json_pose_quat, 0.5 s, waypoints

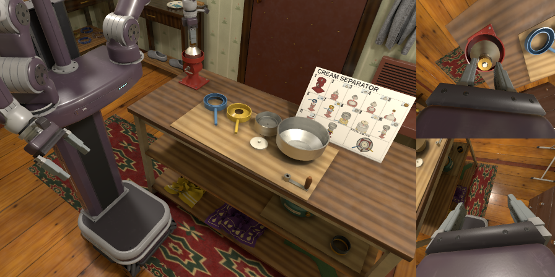R 268 -251 310, 64 24 -73, 35 -94 0, 94. L -6 693 271, 3 5 -100, 74 -67 -1, 40. Base. Camera 900 -514 933, -41 61 -68, 83 56 1
{"right": {"position": [0.268, -0.251, 0.310], "rotation": [0.065, -0.915, -0.167, -0.361], "gripper": 0.094}, "left": {"position": [-0.006, 0.693, 0.271], "rotation": [0.016, -0.914, -0.405, -0.026], "gripper": 0.040}, "base": [0.000, 0.000, 0.000]}

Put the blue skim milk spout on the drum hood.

{"right": {"position": [0.268, -0.252, 0.310]}, "left": {"position": [-0.006, 0.678, 0.298], "rotation": [0.069, -0.887, -0.438, -0.126]}}
